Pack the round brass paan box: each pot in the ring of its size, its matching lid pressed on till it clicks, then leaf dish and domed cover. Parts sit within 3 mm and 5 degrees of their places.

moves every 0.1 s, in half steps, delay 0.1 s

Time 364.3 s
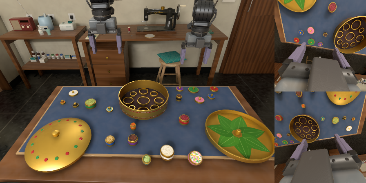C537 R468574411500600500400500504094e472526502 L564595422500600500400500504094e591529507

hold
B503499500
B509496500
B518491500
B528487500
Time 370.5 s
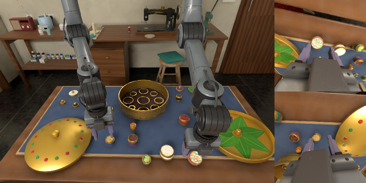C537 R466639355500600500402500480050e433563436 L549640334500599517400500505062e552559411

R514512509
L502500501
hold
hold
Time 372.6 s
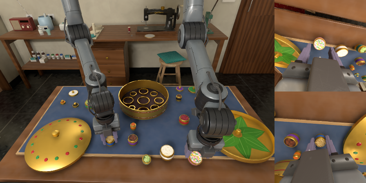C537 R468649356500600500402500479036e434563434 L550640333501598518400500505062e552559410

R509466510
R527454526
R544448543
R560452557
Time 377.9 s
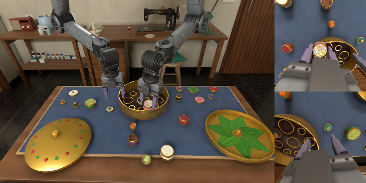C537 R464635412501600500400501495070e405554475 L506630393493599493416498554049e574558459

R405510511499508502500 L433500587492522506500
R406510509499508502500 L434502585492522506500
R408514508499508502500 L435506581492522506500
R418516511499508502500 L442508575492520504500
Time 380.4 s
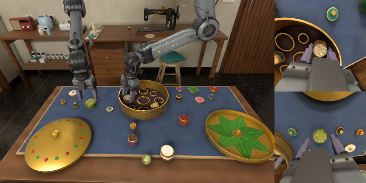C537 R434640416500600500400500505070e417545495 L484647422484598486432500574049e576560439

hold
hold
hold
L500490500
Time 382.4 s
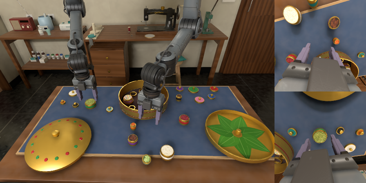C537 R434640416500600500400500505070e417545495 L512635367496600495409498541066e559563446

L547508410506480496500
L545510414503480497500
L541514419503482497500
L533516435503486497500
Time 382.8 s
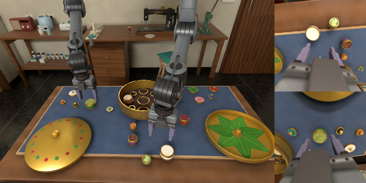C537 R434640416500600500400500505070e417545495 L522638348499600498404499527066e552563432

L523514453503490497500
L516512474503494499500
hold
hold
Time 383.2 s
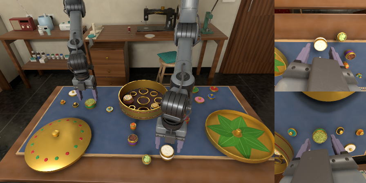C537 R434640416500600500400500505070e417545495 L526640341500600500403499522066e551562424

L499500502
hold
L500508500
L499522502
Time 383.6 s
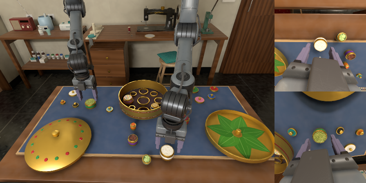C537 R434640416500600500400500505070e417545495 L526641341500600500403500522066e551562424

L497532501
L498532499
L500526500
L500518500
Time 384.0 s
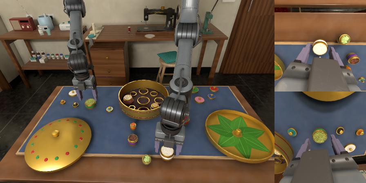C537 R434640416500600500400500505070e417545495 L525647341500600500403500522066e551562422

L500510500
L500504500
hold
L500500500500498500460
L500500500500498500460
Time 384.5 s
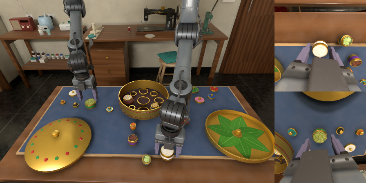C537 R434640416500600500400500505070e417545495 L525649341500600500402500522066e551562421

L500500500500500500460
hold
hold
L500500500500500500460
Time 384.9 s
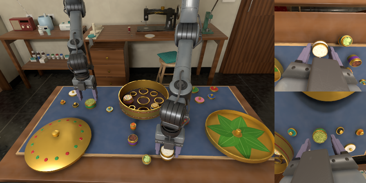C537 R434640416500600500400500505070e417545495 L525649341500600500402500522053e551562421

L500498500500500500490
L499484504500500500490
L497468509500500500490
L491456526
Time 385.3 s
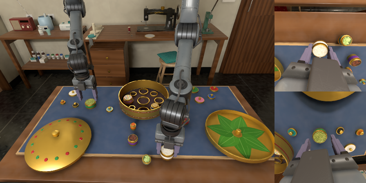C537 R434640416500600500400500505070e417545495 L525646342500600500402500522052e551562424

L484448545
L477454566
L472462579
L469472587
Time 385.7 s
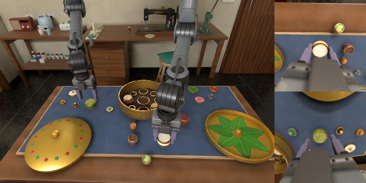C537 R434640416500600500400500505070e417545495 L521636353500600500402500522052e554563438

L468478590
L468484590
L468490590
L468494590
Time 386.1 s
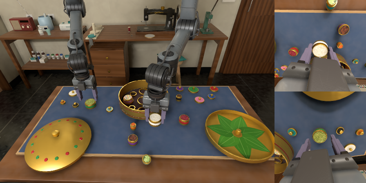C537 R434640416500600500400500505070e417545495 L514631373500600500402500522052e561562451

L468496590500500500500
L471500583
L474504574
L478504556
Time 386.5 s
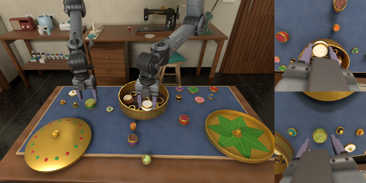C537 R434640416500600500400500505070e417545495 L507631393500600500402500522052e572559456

L485504537
L494502517
hold
hold
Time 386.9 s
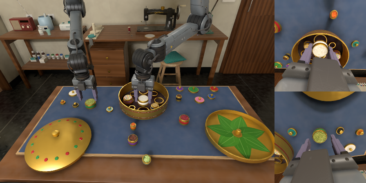C537 R434640416500600500400500505070e417545495 L505632400500600500402500522052e574559456

hold
R500506500 L498522499
R502514501 L498544499
R502518501 L498546499
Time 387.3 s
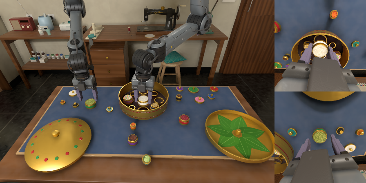C537 R434641416500600500400500505070e417545495 L505635400500600500402500522052e573559455

R502520501 L500540500
R502522501 L500532500
R502520501 L500524500
R500516500 L500518500
